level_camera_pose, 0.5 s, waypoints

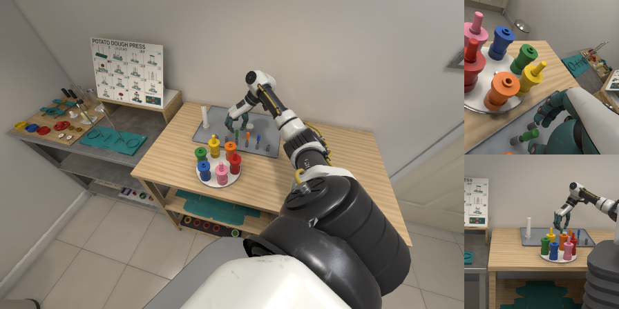R 26 539 599, -1 100 0, -98 0 -20, 27, tips 15 26 124, 24 68 126, 6 68 125, -10 40 66, -22 39 60. Base. Head -44 50. Camera 648, 0 77 64, 100 -1 0
R507635400499600500402500480027t500500500i500500500m500500500r500500500l500500500 B500500500 E500500

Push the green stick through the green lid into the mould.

R507639400500600500402500480010t500507501i500488500m500490500l500500499
